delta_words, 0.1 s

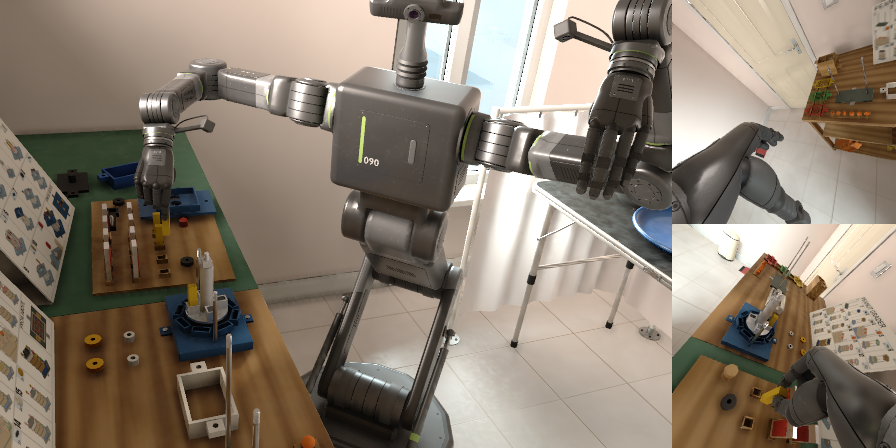R -311 667 1240, -1 100 0, 12 0 -99, 1, tips 15 35 124, 17 57 126, 7 45 63, -10 42 56, -22 42 51. L 388 338 842, 0 100 0, 40 0 91, 96, tips 15 12 123, 21 -106 124, 4 -106 125, -13 -107 122, -28 -104 102. Base. Camera 816, 4 47 88, 100 -8 0

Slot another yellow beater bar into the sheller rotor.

R right 25 up 35 near 36 cw 16 close 1t501513496i502486495m500500500r499502499l500500500 L right 0 B500500500
